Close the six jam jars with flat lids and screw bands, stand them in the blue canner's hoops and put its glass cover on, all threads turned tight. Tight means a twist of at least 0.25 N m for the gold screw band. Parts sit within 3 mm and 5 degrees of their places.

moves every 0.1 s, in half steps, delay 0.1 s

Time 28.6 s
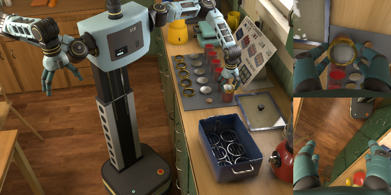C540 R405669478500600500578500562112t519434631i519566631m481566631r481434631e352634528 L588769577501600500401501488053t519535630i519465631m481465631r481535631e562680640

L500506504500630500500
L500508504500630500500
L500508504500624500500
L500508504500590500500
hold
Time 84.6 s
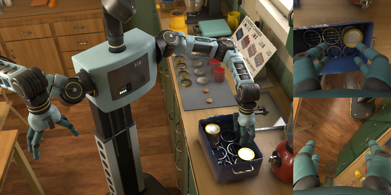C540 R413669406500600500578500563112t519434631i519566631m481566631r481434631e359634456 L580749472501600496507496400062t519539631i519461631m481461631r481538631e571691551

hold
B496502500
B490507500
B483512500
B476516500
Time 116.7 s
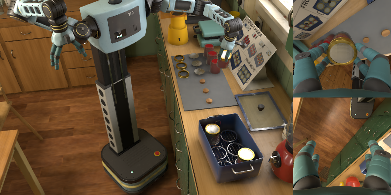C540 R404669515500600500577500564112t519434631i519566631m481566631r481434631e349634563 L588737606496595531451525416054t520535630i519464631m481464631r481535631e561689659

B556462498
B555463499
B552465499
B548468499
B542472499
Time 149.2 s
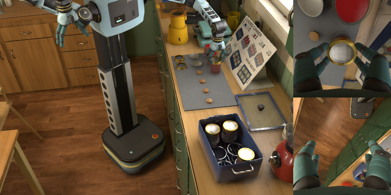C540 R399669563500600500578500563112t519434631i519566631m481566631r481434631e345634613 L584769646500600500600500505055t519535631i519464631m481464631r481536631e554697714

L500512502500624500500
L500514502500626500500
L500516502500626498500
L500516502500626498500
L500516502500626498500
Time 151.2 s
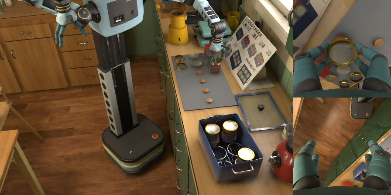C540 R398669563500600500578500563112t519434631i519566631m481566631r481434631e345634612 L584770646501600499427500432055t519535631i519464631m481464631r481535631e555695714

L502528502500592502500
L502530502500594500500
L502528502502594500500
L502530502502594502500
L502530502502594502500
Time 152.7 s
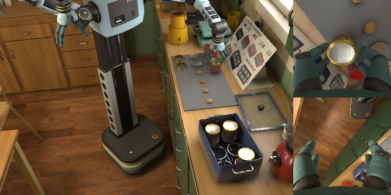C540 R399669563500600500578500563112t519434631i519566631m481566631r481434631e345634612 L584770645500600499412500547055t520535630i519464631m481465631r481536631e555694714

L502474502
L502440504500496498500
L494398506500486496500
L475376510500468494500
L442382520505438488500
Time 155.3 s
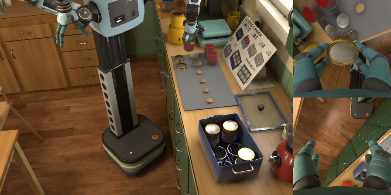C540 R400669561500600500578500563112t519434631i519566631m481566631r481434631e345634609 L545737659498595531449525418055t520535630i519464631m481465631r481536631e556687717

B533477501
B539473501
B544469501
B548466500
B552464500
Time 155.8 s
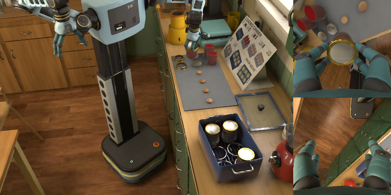C540 R402669535500600500577500563112t519434631i519566631m481566631r481434631e347634581 L547737634498595531449526418055t520535630i519464631m481465631r481536631e557687689

B555461500
B558459501
B560458501
B561458501
B561458501
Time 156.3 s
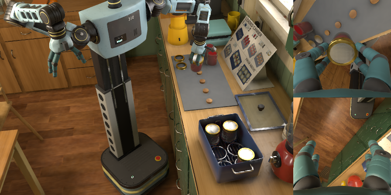C540 R404669503500600500577500563112t519434631i519566631m481566631r481434631e349634552 L549737601498595531449526418055t520535630i519464631m481465631r481536631e560687660

B560458501
B558459501
B555461500
B552464500
B549466500
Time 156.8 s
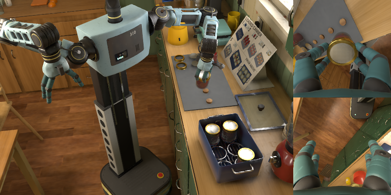C540 R408670465500600500577500564112t519434631i519566631m481566631r481434631e352634515 L552737564498595531450526418055t520535630i519464631m481465631r481536631e562687623

B544469501
B538473501
B533477501
B527482500
B520486500
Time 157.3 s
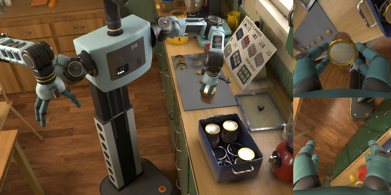C540 R410670436500600500577500564112t519434631i519566631m481566631r481434631e355634485 L554737535498595531450526418055t520535630i519464631m481465631r481536631e565687593

B513491500
hold
hold
hold
hold
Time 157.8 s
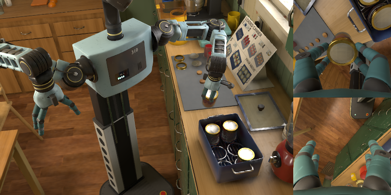C540 R410670430500600500577500564112t519434631i519566631m481566631r481434631e355634481 L555737530498595531450526418055t520535630i519464631m481465631r481536631e565687589

hold
hold
hold
hold
hold
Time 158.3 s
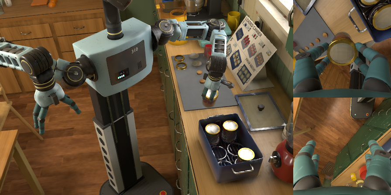C540 R411670431500600500577500564112t519434631i519566631m481566631r481434631e355634480 L555737530498595531450526418055t520535630i519464631m481465631r481536631e565687589

hold
hold
hold
hold
L500494472498496500500
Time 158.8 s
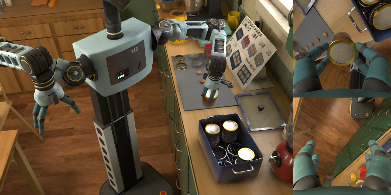C540 R411669431500600500577500564112t519434631i519566631m481566631r481434631e355634480 L555737531498595531450526417055t520535630i519464631m481465631r481536631e565687589

L503490444494490500500e510512451
L508486404488480499500e517504421
L510484378484470499500e516500405
L514480359478462496500e512498401
L512480353476456494500
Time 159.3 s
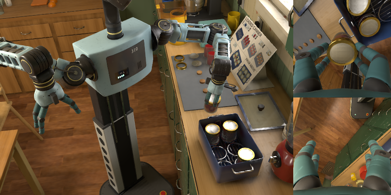C540 R411669431500600500577500564112t519434631i519566631m481566631r481434631e355634480 L557736517495596526458522412055t520535630i519464631m481465631r481536631e567688578

L512480351473452492500
L510480352473450490500
L510480352473450488500
L510484352475452488500
L510494356477458488500
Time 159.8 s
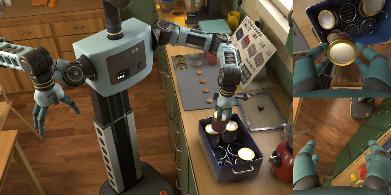C540 R411669431500600500577500564112t519434631i519566631m481566631r481434631e355634481 L560733485495600507492507401054t520535630i519464631m481465631r481536631e567689557

L511508370481464488500
L508522404485474489500
L505530440489482491500
L500522474
Lt499479495i499536489m499535489r499464489
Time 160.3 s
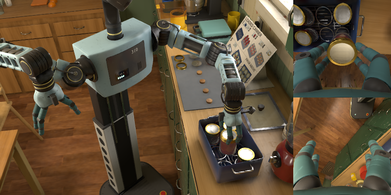C540 R411670430500600500577500564112t519434631i519566631m481566631r481434631e355634481 L562736459501600496516496401054t520535630i519464631m481465631r481536631e561689539

hold
hold
hold
hold
L498522506
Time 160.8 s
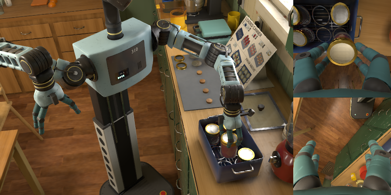C540 R411669431500600500577500564112t519434631i519566631m481566631r481434631e355634481 L562737458503600494518493402054t520535630i519464631m481465631r481536631e560690538

L495548508
L495578510
L497592510
L497596508
L498588506
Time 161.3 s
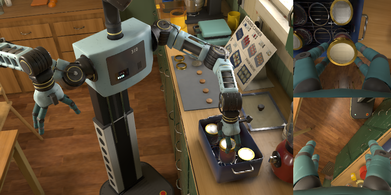C540 R411669431500600500577500564112t519434631i519566631m481566631r481434631e355634481 L562749459503600494518494402054t520535630i519464631m481465631r481536631e559695539

L498568504
L498548504
L498534504
L498528504
L500528504
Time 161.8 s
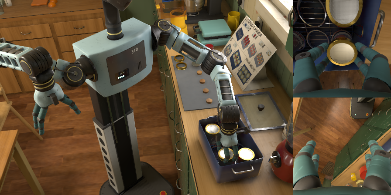C540 R411669431500600500577500564112t519434631i519566631m481566631r481434631e355634481 L561764459503600494518494402054t520535630i519464631m481465631r481536631e557700539

L500526502i499536489m499535489r499464489
L500516502i499536489m499535489r499464489
Li499536489m499535489r499464489
Li499536489m499534489r499464489
Li499536489m499534489r499464489
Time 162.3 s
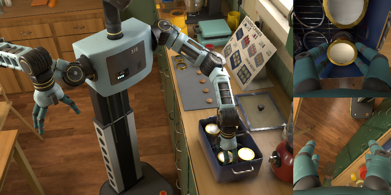C540 R410669431500600500577500564112t519434631i519566631m481566631r481434631e355634481 L561768459503600494517494402054t520535630i519464631m481465631r481536631e556702538

Li499536489m499534489r499464489
Li499536489m499534489r499464489
L500496502i499536489m499534490r499464489
Li499536489m499534490r499464489
Li499536489m499534490r499464489
Li499536489m499535489r499464489
L500496504500500500500i499536489m499535489r499464489
Li499536489m499534489r499464489
Li499536489m499534490r499464489
Li499536489m499534490r499464489
L500500502t499485497i499526494m499525494r499474494
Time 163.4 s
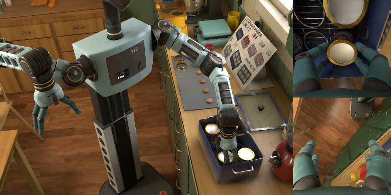C540 R411669431500600500577500564112t519434631i519566631m481566631r481434631e355634481 L561768459503600495517494402055t520535630i519464631m481465631r481536631e556702538

L500502502496500500500t500496499i500508499m500507499r500492499
L500502502494500500500t500501500i500499500m500499500r500501500
L500500500488500499500t500503500i500497500m500497500r500503500
L502498496484500499500t500502500
L504494496482500499500
L504492498484500501500
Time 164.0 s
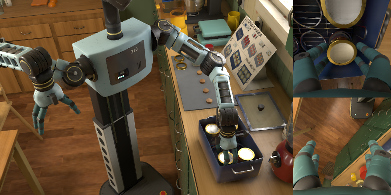C540 R410670431500600500577500564112t519434631i519566631m481566631r481434631e355634480 L562768458503599488517488402061t520538630i519461631m481461631r481539631e556702540

L502492500488500501500
L502488500m500501500
L500466500i500501500
L501442508500502500500
L503420538506506500500m500502500
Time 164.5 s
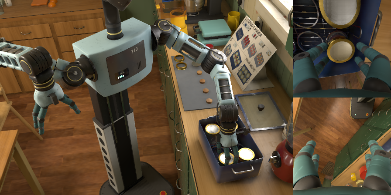C540 R410669431500600500577500564112t519434631i519566631m481566631r481434631e355634480 L562765458503598482517481403061t520538630i519461631m481461631r481539631e558702544

L506418573514508501500m500501500
L511430603520512502500t499500500
L513450613522514502500t499501501r500499500
L512468601520512504500
L508480577516508503500
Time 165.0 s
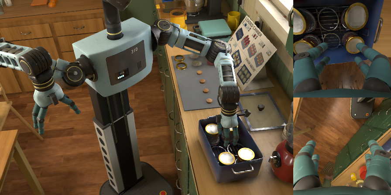C540 R410669431500600500577500564112t519434631i519566631m481566631r481434631e355634480 L564750474502600491511491401061t519539631i519461631m481462631r481539631e564696554

L504490545
hold
hold
hold
hold
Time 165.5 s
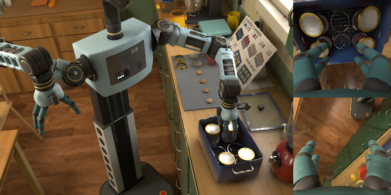C540 R411669431500600500577500564112t519434631i519566631m481566631r481434631e355634480 L565749481501600496508496400062t519539631i519461631m481462631r481538631e566694560

hold
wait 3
L500500504
hold
hold
L500498502
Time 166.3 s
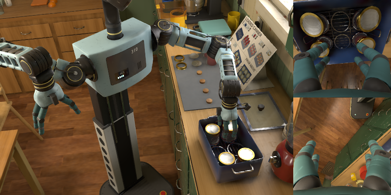C540 R411669431500600500577500564112t519434631i519566631m481566631r481434631e355634480 L565749482501600496508496400062t519539631i519461631m481462631r481538631e566694560

L500498502
hold
B498501500
B494505500
B487509500
B480514500
B473519500
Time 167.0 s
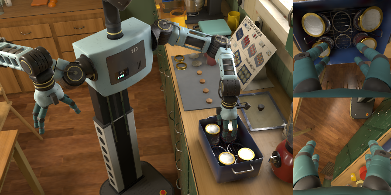C540 R410670434500600501577500564112t519434631i519566631m481566631r481434631e355634487 L564749485501600497508497400062t519539631i519461631m481462631r481538631e566694567

B467523500
B462527500
B457531500
B452534500
B448536500
